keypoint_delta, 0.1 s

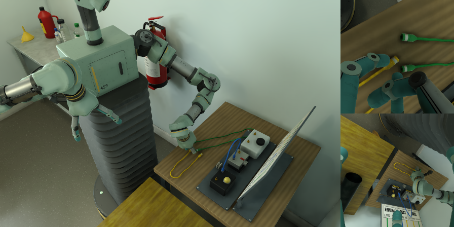R -281 613 627, 8 96 26, 61 -25 75, 142, tips 0 -82 147, 71 41 147, -71 41 147. L 61 1056 862, 26 91 33, 56 -42 72, 31, tips 0 -29 102, 18 -11 147, -17 -10 146. Base. Camera 1890, -3 69 72, 100 4 0

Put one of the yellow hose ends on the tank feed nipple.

R500500500 L500505501503498504498502497t500500500i499500500m500500500 B500500500
